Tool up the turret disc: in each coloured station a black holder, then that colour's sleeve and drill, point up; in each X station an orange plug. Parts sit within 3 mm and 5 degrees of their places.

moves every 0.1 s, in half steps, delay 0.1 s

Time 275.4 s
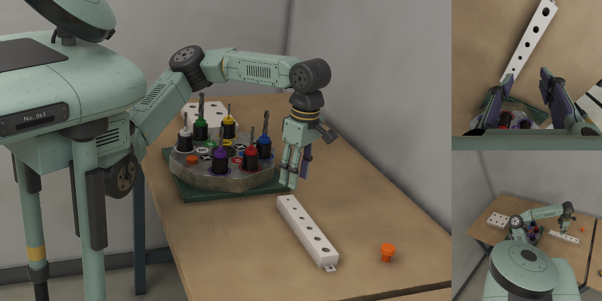C526 R555660540499600500433499425050e488616598

R597538449500496497500
R597538449500494497500
R595536450
R598534450501496498500
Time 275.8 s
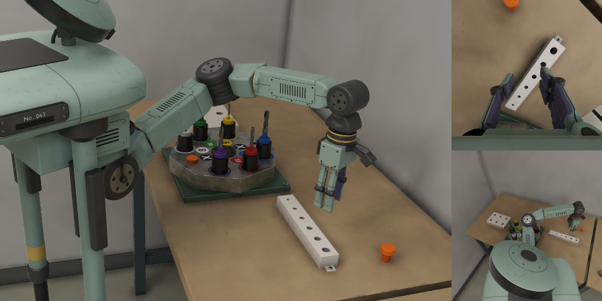C526 R572667530499600500436499423050e501619588

R599534449501496498500
R597532449500494497500
R588530453500496497500
R577526461500496497500
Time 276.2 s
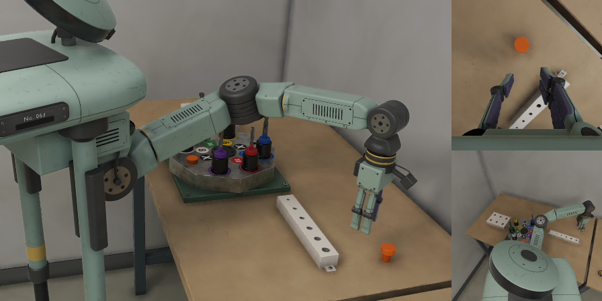C526 R592673520499600500438499421050e516624571

R555522472
R534518483
R516510492
R506504499
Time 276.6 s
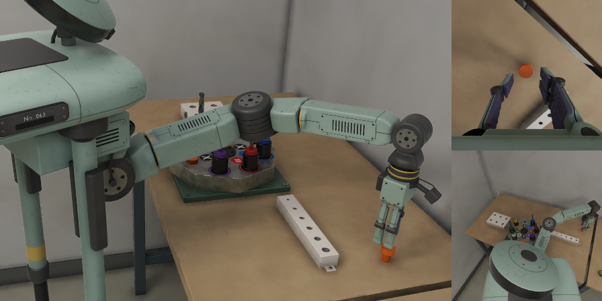C526 R602677515500600500439500421050e523629558

hold
hold
R502522501
R502542501500500500460
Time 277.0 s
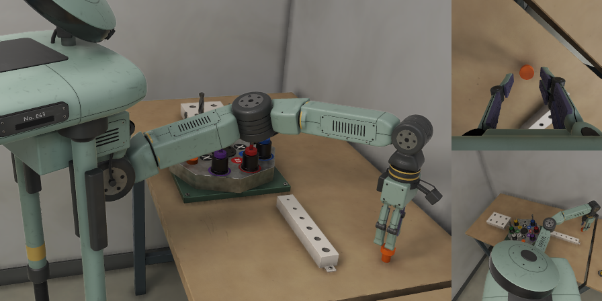C526 R602677515501600500439500421050e523629558

R500542503500500500460
R500520500500500500460
R500506500500500500460
R500502500500500500461
